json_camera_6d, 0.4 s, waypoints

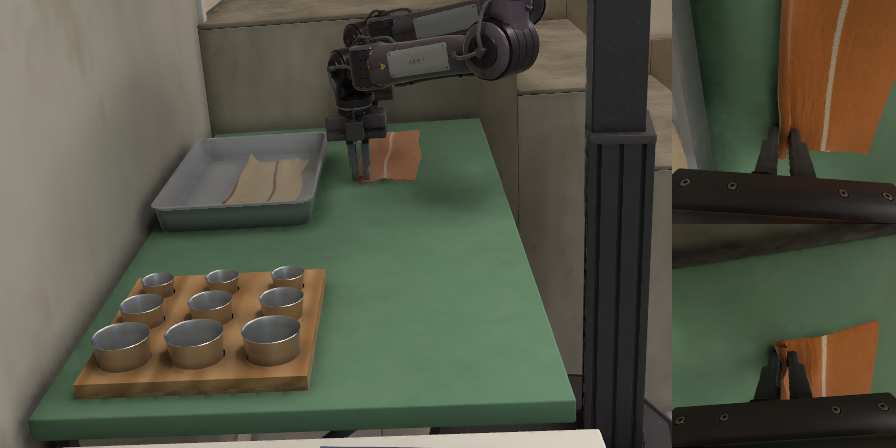R 78 -205 2029, 11 93 36, 99 -6 -14, 9. L 48 -97 1756, 10 93 36, 99 -6 -14, 11. Base. Camera 556, -8 -93 -36
{"right": {"position": [0.078, -0.205, 2.029], "rotation": [0.113, -0.369, 0.922, 0.988, -0.057, -0.144], "gripper": 0.009}, "left": {"position": [0.048, -0.097, 1.756], "rotation": [0.108, -0.368, 0.924, 0.989, -0.056, -0.137], "gripper": 0.011}, "base": [0.000, 0.000, 0.000]}

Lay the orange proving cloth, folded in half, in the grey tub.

{"right": {"position": [0.082, -0.205, 2.029], "rotation": [0.113, -0.365, 0.924, 0.987, -0.062, -0.145], "gripper": 0.004}, "left": {"position": [0.050, -0.097, 1.755], "rotation": [0.114, -0.365, 0.924, 0.988, -0.059, -0.145], "gripper": 0.006}, "base": [0.000, 0.000, 0.001]}
